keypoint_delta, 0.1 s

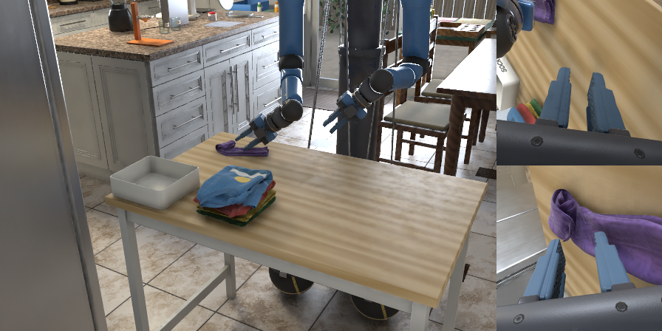R -43 683 1715, -78 59 21, 57 81 -16, 34. L 253 596 1621, -69 71 14, 69 71 -14, 22. Base. Camera 1505, -1 41 91, 100 3 0

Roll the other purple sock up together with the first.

R506491501503511494516516492 L500500500 B500500500
